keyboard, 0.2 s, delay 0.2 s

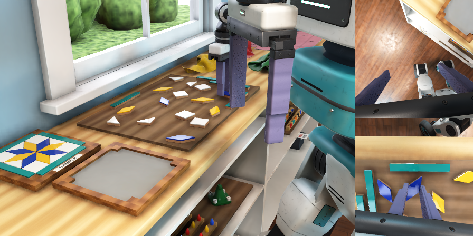R 147 448 1295, 0 100 0, -61 0 -80, 30. L 109 234 560, 0 100 0, -22 0 97, 128. Base. Camera 485, -1 39 92, 100 2 0

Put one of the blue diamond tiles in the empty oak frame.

R> a18 r3 s30 e3 x6
